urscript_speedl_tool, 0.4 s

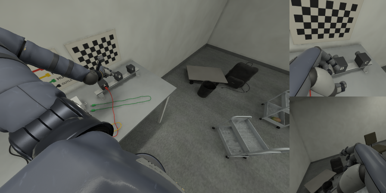R 525 237 111, 4 45 89, 91 -39 16, 72, tips 15 -12 123, 15 105 124, 6 43 75, -10 40 66, -21 39 60. L -217 438 532, 55 68 48, 65 0 -76, 16, tips 15 -25 124, 15 -69 126, 6 -43 74, -10 -41 66, -21 -39 60. Base. Head 34 53. Camera 693, 0 80 60, 100 0 0

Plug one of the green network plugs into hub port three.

speedl(in_tool([0.000, 0.000, 0.000, 0.00, 0.00, 0.00]), a=5) # right
rq_move(64) # right
set_thumb([0.000, 0.000, 0.000]) # right
set_index([0.000, 0.000, 0.000]) # right
set_middle([0.000, 0.000, 0.000]) # right
set_ring([0.000, 0.000, 0.000]) # right
set_little([0.000, 0.000, 0.000]) # right
speedl(in_tool([0.000, 0.000, 0.000, 0.00, 0.00, 0.00]), a=5) # left
rq_move(214) # left
set_thumb([0.000, 0.000, 0.000]) # left
set_index([0.000, 0.000, 0.000]) # left
set_middle([0.000, 0.000, 0.000]) # left
set_ring([0.000, 0.000, 0.000]) # left
set_little([0.000, 0.000, 0.000]) # left
set_base([-0.170, 0.000, 0.000])
set_head([0.00, 0.00])
